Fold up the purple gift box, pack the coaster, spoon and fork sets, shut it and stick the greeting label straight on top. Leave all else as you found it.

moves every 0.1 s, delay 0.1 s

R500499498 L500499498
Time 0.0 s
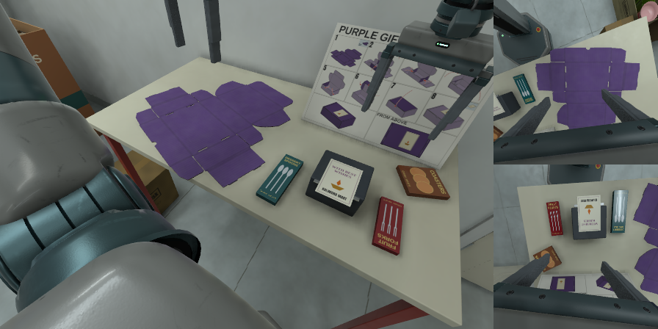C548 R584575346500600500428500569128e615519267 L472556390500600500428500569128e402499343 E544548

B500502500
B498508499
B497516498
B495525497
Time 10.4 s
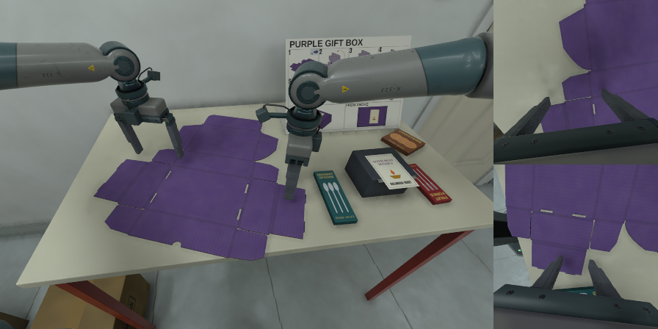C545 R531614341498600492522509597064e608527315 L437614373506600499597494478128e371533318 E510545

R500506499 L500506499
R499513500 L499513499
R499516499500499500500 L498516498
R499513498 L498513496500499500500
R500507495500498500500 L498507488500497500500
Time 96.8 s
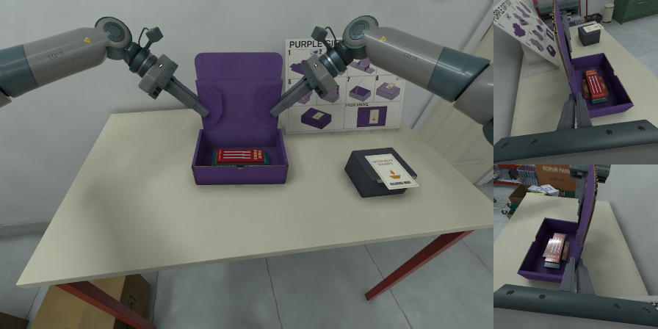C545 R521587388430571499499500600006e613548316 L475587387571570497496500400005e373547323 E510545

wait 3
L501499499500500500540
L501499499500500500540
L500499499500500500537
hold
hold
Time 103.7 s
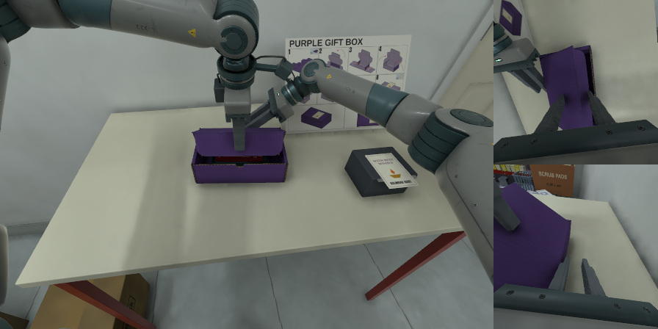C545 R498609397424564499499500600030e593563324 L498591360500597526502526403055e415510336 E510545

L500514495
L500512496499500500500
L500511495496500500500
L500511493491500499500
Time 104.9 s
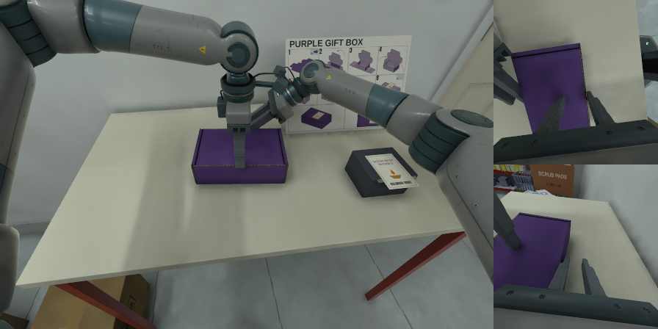C545 R498609397424564499499500600030e593563324 L498602355500600500502500400054e416520340 E510545

hold
R508489501500500499500 L500488499500500500473
R516478504501500497500 L496476502e497489495
R529463505501500494500 L483469513e486487491
R539456502503500491500 L467470525501500500500
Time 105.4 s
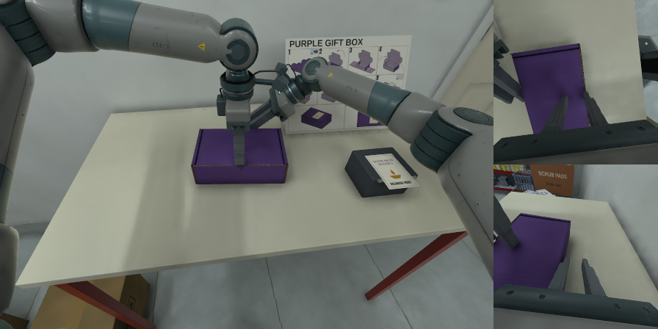C545 R500607397424565499499500600030e594561323 L498599355500600500502500400027e415519339 E510545

R548463488506501490500 L451477536502500500500
R553476471509501490500 L444484542
R558488457511501491500 L449489538502500500500
R560493449513501492500 L461492529502500500500
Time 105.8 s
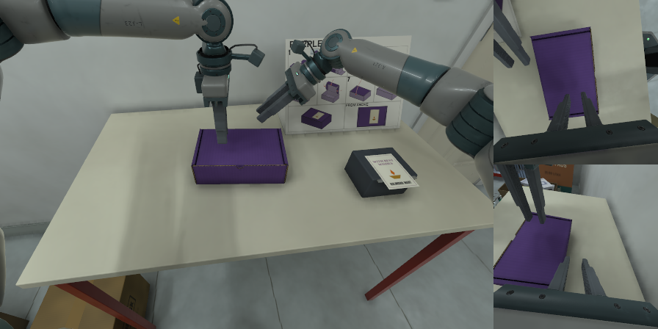C545 R515595395432573504500494600030e606550319 L484591366500600501502501400027e405517335 E510545

R561495447514501492500 L477495516
R560496446514501492500
R560496446513500492500e562486442 L497498502
R560496445513500491500
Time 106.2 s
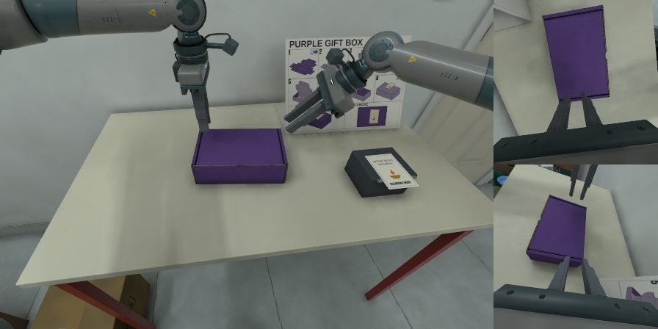C545 R537593377440578519500476597030e637543298 L474589374501600503501503400027e398519333 E510545

R560496446513501491500
R559495446513501491500
R559496446513501491500
R559496446513501491500
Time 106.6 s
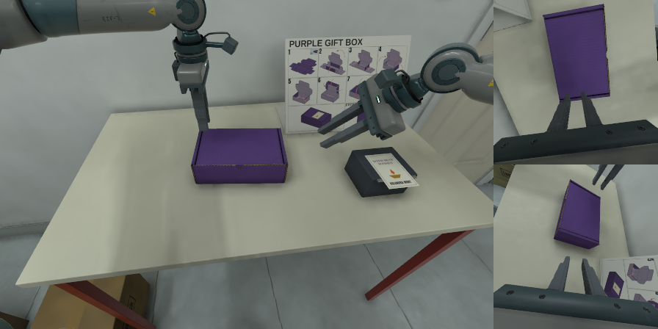C545 R554592361447579531499463593030e650540281 L474589374500600503502503400027e398519333 E510545

R560496446514501491500
R559495446514501491500e532511414
R559495447513501491500e527514410
R558496448513501491500e520517407
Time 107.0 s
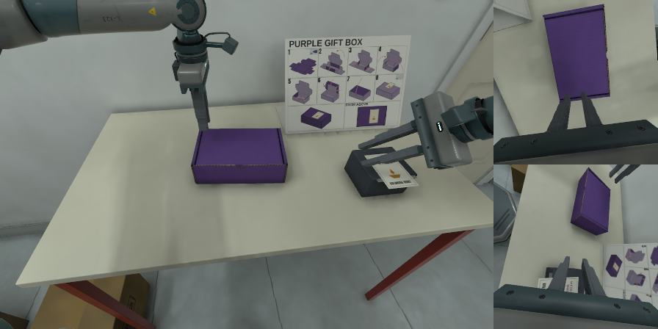C545 R577590341457577547495447584030e666544246 L474589374500600503502503400027e398519333 E510545

R551506455511501492500
R542517463509500494500
R526526478506500496500
R514529489
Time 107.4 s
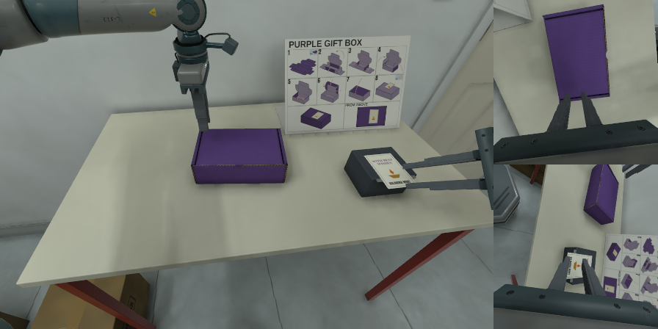C545 R593593327464574557491437577030e669551220 L474589374500600503502503400027e398519334 E510545

R504522497
hold
R499503499
hold
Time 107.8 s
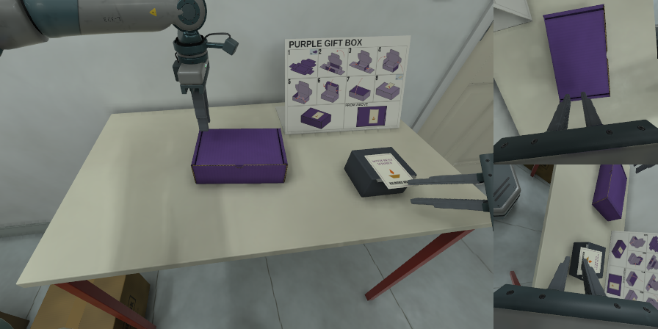C545 R595600326465573558491435576030e669553218 L474589375500600503502503400027e398519333 E510545

hold
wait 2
R498498500 L498499499
R497498500
hold
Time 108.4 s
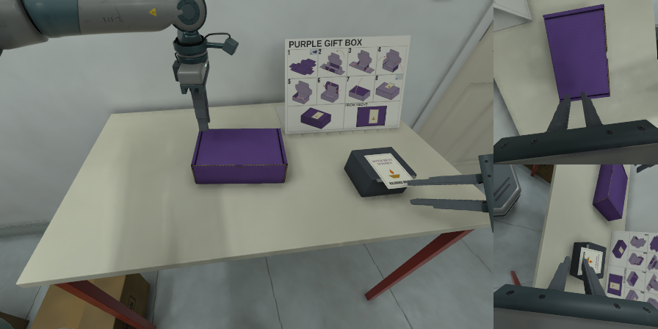C545 R595600326465573558491436576030e669553218 L474589374500600503502503400027e398519333 E510545

hold
hold
R498505508500500500507
R497509518
R496509528
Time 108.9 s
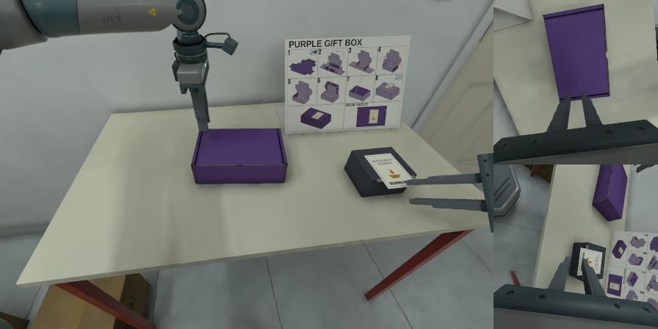C545 R595600327465573558491436576037e669553221 L474589374500600503502503400027e398519333 E510545

R496503531 L499500500
R496492523
R497482512
R499482504
